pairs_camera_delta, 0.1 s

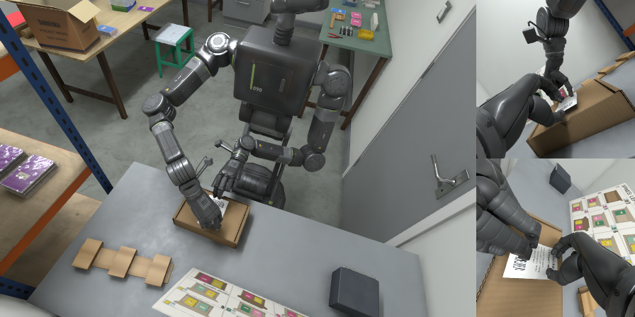R -100 212 841, -11 65 75, 78 53 -35, 31, tips 16 23 124, 24 70 125, 6 69 125, -10 40 66, -21 39 60. L -68 129 883, -32 94 8, 18 -2 98, 30, tips 15 -23 124, 24 -68 125, 6 -68 125, -10 -41 66, -22 -40 59. Base. Camera 1689, 8 -61 -79

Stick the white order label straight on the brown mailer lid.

R: position x=-2 y=+3 z=+6 rotation rx=+0.2 ry=-0.2 rz=+0.0 grip=-11 thumb thumb_x=+0 thumb_y=+10 thumb_z=-1 index index_x=-1 index_y=-4 index_z=-1 middle middle_x=+0 middle_y=-5 middle_z=-2 ring ring_x=+0 ring_y=+0 ring_z=-3 little little_x=+0 little_y=+0 little_z=-2 | L: position x=+1 y=-2 z=+2 rotation rx=+0.1 ry=+0.1 rz=-0.1 grip=-3 thumb thumb_x=+0 thumb_y=-2 thumb_z=+0 index index_x=+0 index_y=+0 index_z=+0 middle middle_x=+0 middle_y=+0 middle_z=+0 ring ring_x=+0 ring_y=+0 ring_z=+0 little little_x=+1 little_y=+0 little_z=+1 | base forward=+0 left=+0 turn_left=+0.0
